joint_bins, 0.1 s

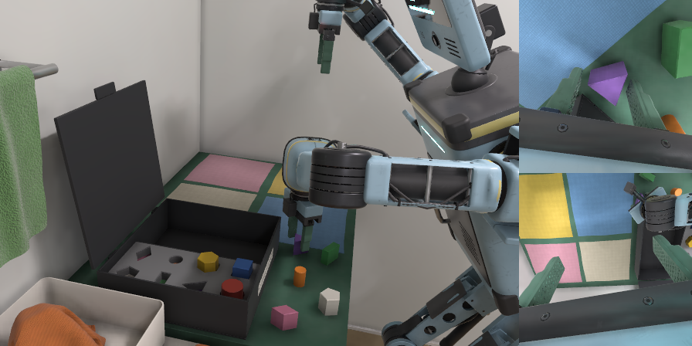R joints 161 33 -90 95 -50 109 -111, 405 -149 443, 0 0 -100, 0 100 0, 110. L joints 120 9 -108 99 89 -72 117, 431 -17 33, 0 0 -100, -45 89 0, 56. Torso joints 399. Base. Camera 509 960 629, 3 -92 -40, -100 -6 6

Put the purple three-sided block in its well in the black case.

128 128 128 128 128 128 128 255 128 128 128 128 128 128 128 55 128 128 128 128
